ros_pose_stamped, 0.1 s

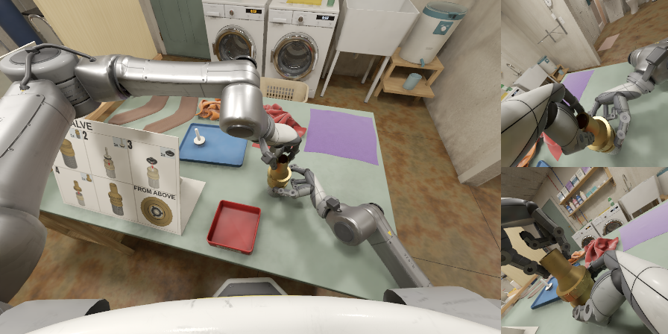R 455 -102 77, 31 90 -31, 95 -33 0, 56, tips 13 18 134, 25 89 138, 7 92 135, -11 46 61. L 460 -98 160, 0 -1 -100, -50 86 -1, 15, tips 15 -30 133, 18 -74 135, 7 -48 68, -11 -46 60. Camera 129 -4 592, 59 -2 -81, -3 -100 0
right_pose: {position: {x: 0.4554, y: -0.1018, z: 0.0767}, orientation: {x: -0.658, y: -0.470, z: -0.479, w: 0.341}}
right_gripper: {position: 0.0565}
right_thumb: {thumb_x: 0.0132, thumb_y: 0.0179, thumb_z: 0.1339}
right_index: {index_x: 0.0250, index_y: 0.0894, index_z: 0.1384}
right_middle: {middle_x: 0.0073, middle_y: 0.0918, middle_z: 0.1352}
right_ring: {ring_x: -0.0112, ring_y: 0.0463, ring_z: 0.0605}
left_pose: {position: {x: 0.4595, y: -0.0981, z: 0.1597}, orientation: {x: -0.260, y: 0.966, z: -0.003, w: 0.000}}
left_gripper: {position: 0.0152}
left_thumb: {thumb_x: 0.0152, thumb_y: -0.0297, thumb_z: 0.1333}
left_index: {index_x: 0.0179, index_y: -0.0739, index_z: 0.1355}
left_middle: {middle_x: 0.0067, middle_y: -0.0482, middle_z: 0.0680}
left_ring: {ring_x: -0.0109, ring_y: -0.0462, ring_z: 0.0602}

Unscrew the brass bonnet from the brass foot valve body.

right_pose: {position: {x: 0.4572, y: -0.1007, z: 0.0778}, orientation: {x: -0.658, y: -0.470, z: -0.479, w: 0.342}}
right_gripper: {position: 0.0414}
right_thumb: {thumb_x: 0.0162, thumb_y: 0.0619, thumb_z: 0.1189}
right_index: {index_x: 0.0244, index_y: 0.0807, index_z: 0.1379}
right_middle: {middle_x: 0.0060, middle_y: 0.0602, middle_z: 0.1262}
right_ring: {ring_x: -0.0112, ring_y: 0.0458, ring_z: 0.0605}
left_pose: {position: {x: 0.4590, y: -0.0962, z: 0.1618}, orientation: {x: -0.264, y: 0.964, z: -0.002, w: 0.000}}
left_gripper: {position: 0.0006}
left_thumb: {thumb_x: 0.0160, thumb_y: -0.0697, thumb_z: 0.1145}
left_index: {index_x: 0.0241, index_y: -0.0269, index_z: 0.1112}
left_middle: {middle_x: 0.0066, middle_y: -0.0480, middle_z: 0.0682}
left_ring: {ring_x: -0.0109, ring_y: -0.0460, ring_z: 0.0605}
